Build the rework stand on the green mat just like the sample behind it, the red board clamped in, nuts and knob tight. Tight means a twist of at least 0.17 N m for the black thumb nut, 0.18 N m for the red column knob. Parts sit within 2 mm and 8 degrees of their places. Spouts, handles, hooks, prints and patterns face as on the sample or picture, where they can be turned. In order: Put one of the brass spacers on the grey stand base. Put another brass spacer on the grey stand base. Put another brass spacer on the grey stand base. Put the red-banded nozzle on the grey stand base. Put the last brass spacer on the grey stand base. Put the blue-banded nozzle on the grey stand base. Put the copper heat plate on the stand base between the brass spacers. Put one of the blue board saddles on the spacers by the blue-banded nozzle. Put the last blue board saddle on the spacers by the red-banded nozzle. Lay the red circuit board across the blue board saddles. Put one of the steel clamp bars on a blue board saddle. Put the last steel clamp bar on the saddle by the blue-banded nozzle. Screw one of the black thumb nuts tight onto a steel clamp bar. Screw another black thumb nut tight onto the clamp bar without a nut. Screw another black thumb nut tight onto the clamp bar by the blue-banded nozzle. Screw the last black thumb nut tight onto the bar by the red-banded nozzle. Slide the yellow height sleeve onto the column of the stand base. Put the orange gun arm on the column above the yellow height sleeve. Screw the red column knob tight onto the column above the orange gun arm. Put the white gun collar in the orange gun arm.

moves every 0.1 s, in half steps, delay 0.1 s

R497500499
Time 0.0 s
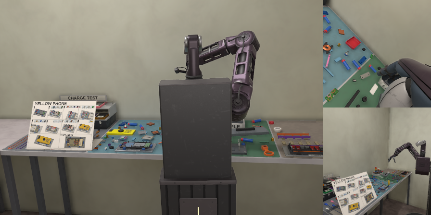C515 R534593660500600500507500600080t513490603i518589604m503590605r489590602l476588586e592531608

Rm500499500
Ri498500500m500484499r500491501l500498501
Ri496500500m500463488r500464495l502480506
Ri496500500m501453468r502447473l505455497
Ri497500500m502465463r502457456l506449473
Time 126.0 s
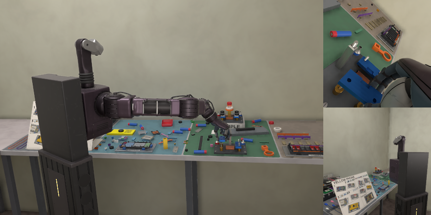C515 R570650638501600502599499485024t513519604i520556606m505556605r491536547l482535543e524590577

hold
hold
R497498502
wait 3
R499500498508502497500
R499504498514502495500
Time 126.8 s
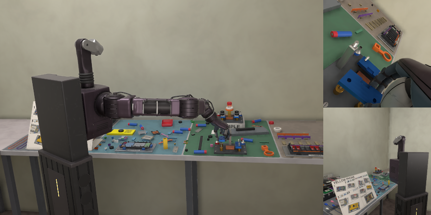C515 R570650638502600503599499485024t513519604i520556606m505556605r491536547l482535543e524590577

R498506497511500495500
R497508499
R498506501
R498506501
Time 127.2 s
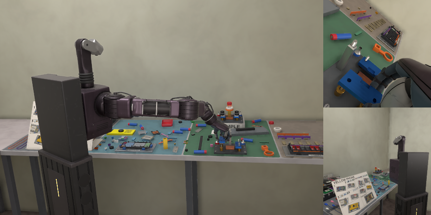C515 R570652638504600508599498485024t513519604i520556606m505556605r491536547l482535543e524592575

hold
hold
hold
R497502499e501494502
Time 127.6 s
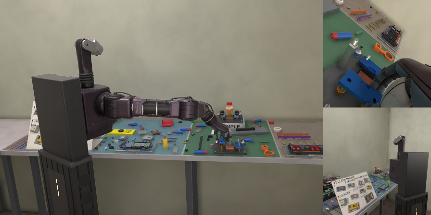C515 R570652638504600508599498485024t513519604i520556606m505556605r491536547l482535543e524592575

R497508499
R498518501
R498526501
R498522501
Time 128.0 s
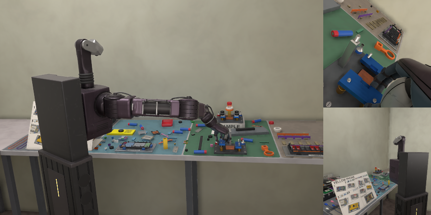C515 R570656638504600508599498485024t513519604i520556606m505556605r491536547l482535543e524592576

R497514499
hold
hold
R498498501t500512497m500495498
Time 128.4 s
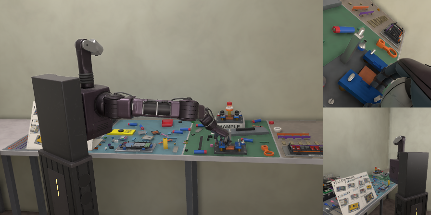C515 R570658638504600508599498485024t513519604i520556606m505556605r491536547l482535543e524593576

hold
Rt500509498i500494498m500496498
Rt501503500i500498500m500499500
Rt501499500i500501500m500501500
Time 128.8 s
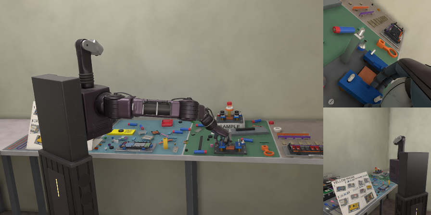C515 R570658638504600508599498485025t512518604i520556606m505556605r491536547l482535543e524593576

Rt501497500i499504500m500503500
Rt500496500i499505500m500505500
Rt500495500i500508500m500508500r500500503l500499503
Rt500498500r500499503
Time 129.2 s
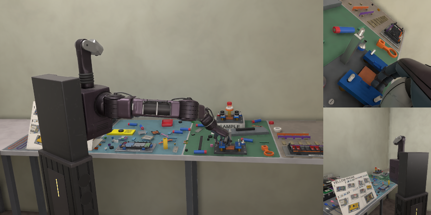C515 R570658638504600508599498485035t513514605i519562606m505561605r491536547l482535543e524593576

Ri501503499m500503500r500498506l501498505
Rt500501500r500500503l500500503
Rr500500503l500500502
Rl500500501
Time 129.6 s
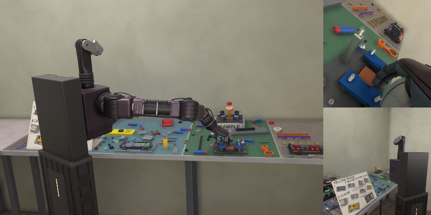C515 R570658638504600508599498485038t513514605i520564605m505564605r491534553l481534548e524593576

Rr500500502l500500501
hold
R497494499l501500501
R497486499r500500501
R497468499
R498458501r500499501
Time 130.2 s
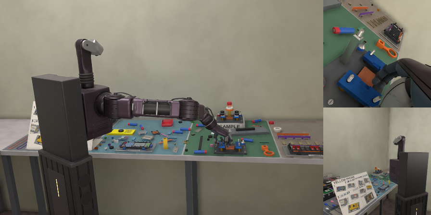C515 R570656638504600508599498485038t513514605i520565605m505564605r491535555l482534549e524592575

R498468501l500499501
hold
hold
hold
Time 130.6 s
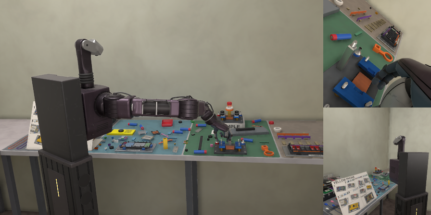C515 R570651638504600508599498485038t513514605i520565605m505564605r491534556l482533550e524591575

Rt500499500i500501501
Rt500494501i499507502m499492497
Rt500486501i496515501m499479483
Rt500480499i494518499m500474466
Rt500482498i495517497m501483467
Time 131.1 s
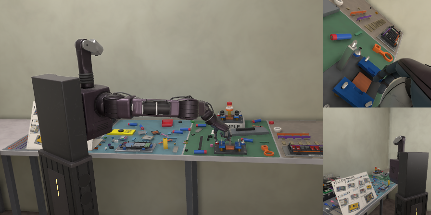C515 R570651638504600508599498485047t513501605i517579606m504543587r491534556l482533550e524591575

Ri496510498m501493479
Rm500499490
Rm500499495
Rm500500497
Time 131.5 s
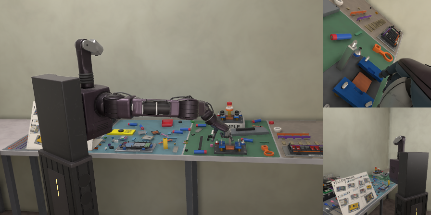C515 R570651638504600508599498485059t513490603i513587604m505537564r491534556l482533550e524591575

hold
R497498499
hold
R492490513500494500500t500507501i500492499
R482476537498482501500t500511496i500488493
R466474567498468501500t500513492i500487490
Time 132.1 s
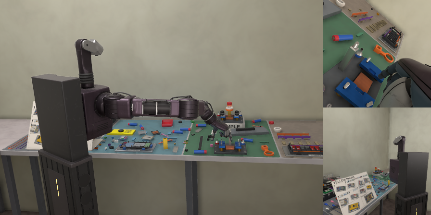C515 R569649641503600508600498490048t513497604i513578604m505537563r491534556l482533550e524590576

R452488596498458501500t500512488i500490488e509488548
R445502611496454501500t500511490i500490493
R443506615496450501500t501512494i501490497
R448506601496454501500t500505499i500501500
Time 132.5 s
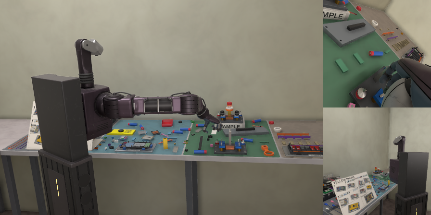C515 R558648663500600506597499523026t513512592i513565592m505537563r491534556l482533550e525589588

R460504579497462499500t500508498i501492497m500500498r500500498l500501499
R472502551500474500500t500502499i500497499m500500499r501500500l501500500
R486500522t501506498i502490497m500500498r500500499l501500499
Rt501500500i500500501m500500501r500500501l500500501
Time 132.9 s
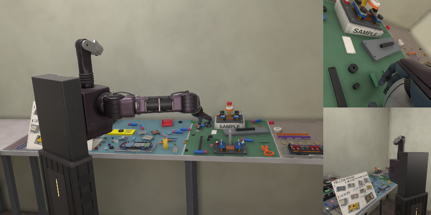C515 R552649674499600504591500542017t513518590i514559590m505537561r492534555l482533550e525590596

Rt500501500i500497500m500500501r499500500l500500499
Rt500499500i499503501r500500501l500500501
Rt500499500
hold
B502497501
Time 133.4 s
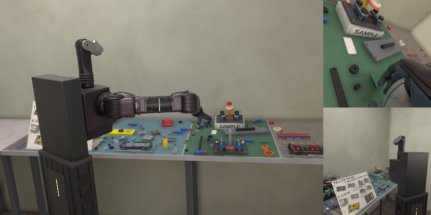C515 R552649674499600504591499542017t514518590i514560591m505537562r492534556l482533550e525590596

B505491503
B510483505
B514476507
B517470510
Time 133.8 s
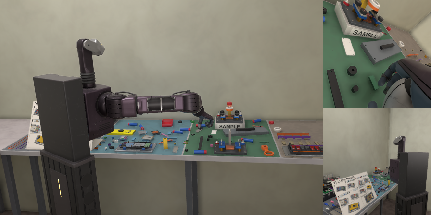C515 R556649675499600505590499543018t514518590i514560591m505537562r492534556l482533550e532590596

B520464512
R497498502 B524458513
B527454514
B530450516
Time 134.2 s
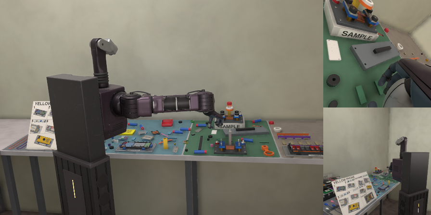C515 R572649677498600504589499546018t514518590i514560591m505537562r492534556l482533550e552590597

B532446518
B533443518
B535440519
B536438520
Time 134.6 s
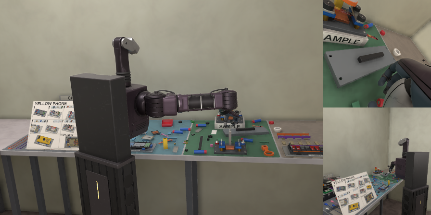C515 R595649681498600504586499550018t514518590i514560591m505537562r492534556l482533550e580590601

B537438520
B537438520
B537438520
B536439519
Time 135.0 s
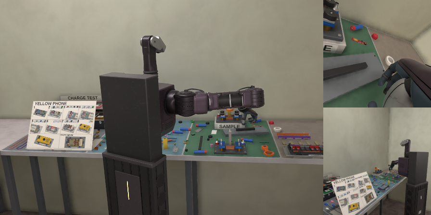C515 R620649687498600504583499556018t514518590i514560591m505537562r492534556l482533550e610590606

B534441518
B533444518
B530448517
B528452515
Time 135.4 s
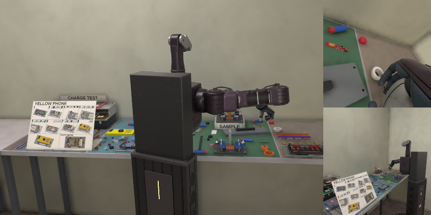C515 R644649694497600504580500560018t514518590i514560591m505537562r492534556l482533550e637590612

B525457514
B522462512
B518468510
B515474508
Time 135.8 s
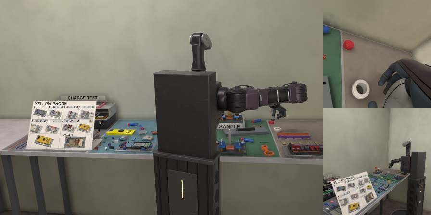C515 R661649700497600504578500563018t514518590i514560591m505537562r492534556l482533550e656590617

B511481506
B507487504
hold
hold
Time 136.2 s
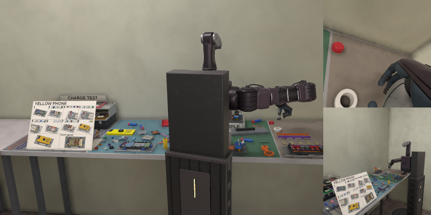C515 R668649702497600504576500564018t514518590i514560591m505537562r492534556l482533550e662590619

hold
hold
hold
hold
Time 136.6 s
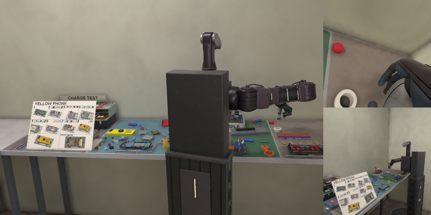C515 R667649702497600504576499564018t514518590i514560591m505537562r492534556l482533550e662590619

hold
hold
R479504519499488498500
R459512543499474498500
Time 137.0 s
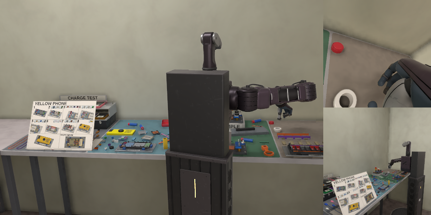C515 R666649703497600504575499567018t514518590i514560591m505537562r492534556l482533550e662590620

R443518561497462499500
R434520573496458498500
R430522578498458497500e464512564
R428522579501460497500e457512571
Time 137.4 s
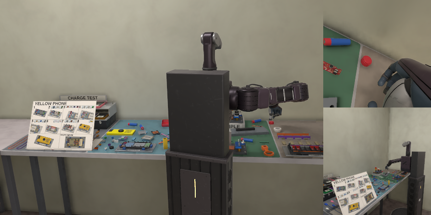C515 R653654718498600500552501585018t514518590i514560591m505537562r492534556l482533550e655593633

R430524575501462497500
R438526565499466498500
R457532544499474498500
R478536520501484497500
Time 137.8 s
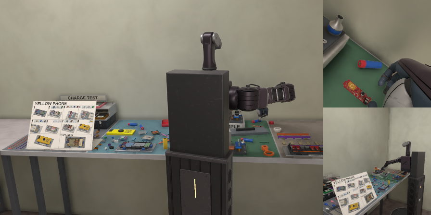C515 R641660731499600499530501595018t514518590i514560591m505537562r492534556l482533550e646597645

R492524506502492499500
hold
R499500498
hold
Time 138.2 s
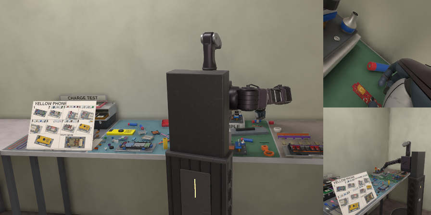C515 R640663732500600500527501596018t514518590i514560591m505537562r492534556l482533550e645600646

hold
hold
hold
R499498498
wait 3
R498504501
R498510501
R497518499500502500500
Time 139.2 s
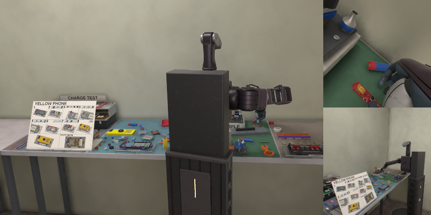C515 R640664732500600500527501596018t514518590i514560591m505537562r492534556l482533550e644600646

R497524499
R497522499
R497514499
R497506499
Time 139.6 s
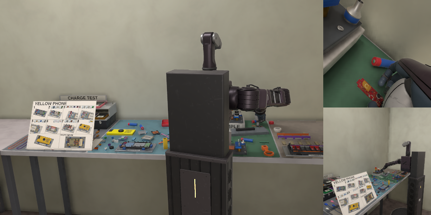C515 R640669732500600500528501596018t514518590i514560591m505537562r492534556l482533550e643603646

Ri500501501
hold
hold
Rt500505500i500496501
hold
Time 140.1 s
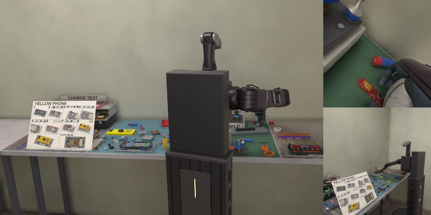C515 R640669732500600500528500596017t514519590i514560591m505537562r492534556l482533550e643603647

Ri500496501
Rt501502500i501495500
Rt501502500
Rt500498500i501495500
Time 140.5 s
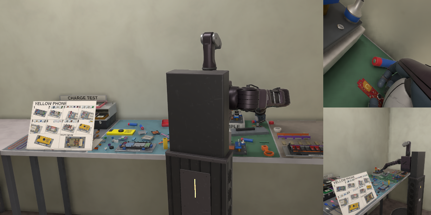C515 R640669732500600500528500596010t515523590i515555591m505537562r492534556l482533550e643603647

Rt499496500i500496500
Ri500496501
Ri500496501
Ri500496500
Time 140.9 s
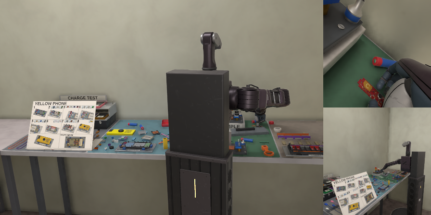C515 R640669732500600500528500596011t514520590i515551591m505537562r492534556l482533550e643603647

Ri500495500
Ri500495500
hold
Ri500496500
